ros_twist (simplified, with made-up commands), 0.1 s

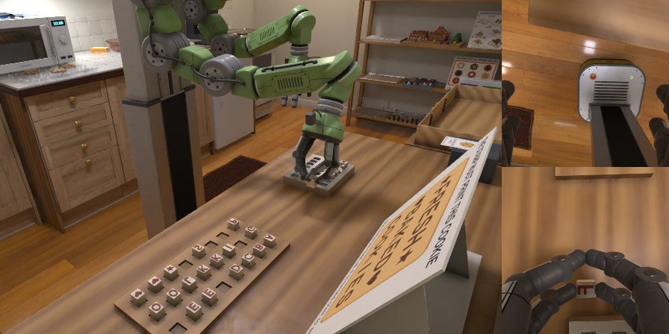R 549 -267 83, -8 -47 -88, -99 16 0, 0, tips 18 -6 146, 18 7 146, -18 16 146, -18 -16 147. L 343 181 127, 0 0 -100, 0 -100 0, 126, tips 18 74 147, 18 -74 147, -18 -74 147, -18 74 147. Base. Camera 773 -978 486, -42 78 -46, 89 46 -2

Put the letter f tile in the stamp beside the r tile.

right_twist: {linear: {x: 0.029, y: 0.203, z: -0.014}, angular: {x: 0.00, y: 0.00, z: 0.00}}
right_gripper: {position: 0.001}
right_thumb: {thumb_x: 0.000, thumb_y: 0.000, thumb_z: 0.000}
right_index: {index_x: 0.000, index_y: 0.000, index_z: 0.000}
right_middle: {middle_x: 0.000, middle_y: 0.000, middle_z: 0.000}
right_ring: {ring_x: 0.000, ring_y: 0.000, ring_z: 0.000}
left_twist: {linear: {x: 0.000, y: 0.000, z: 0.000}, angular: {x: 0.00, y: 0.00, z: 0.00}}
left_gripper: {position: 0.126}
left_thumb: {thumb_x: 0.000, thumb_y: 0.000, thumb_z: 0.000}
left_index: {index_x: 0.000, index_y: 0.000, index_z: 0.000}
left_middle: {middle_x: 0.000, middle_y: 0.000, middle_z: 0.000}
left_ring: {ring_x: 0.000, ring_y: 0.000, ring_z: 0.000}
cmd_vel: {linear: {x: 0.000, y: 0.000}, angular: {z: 0.00}}
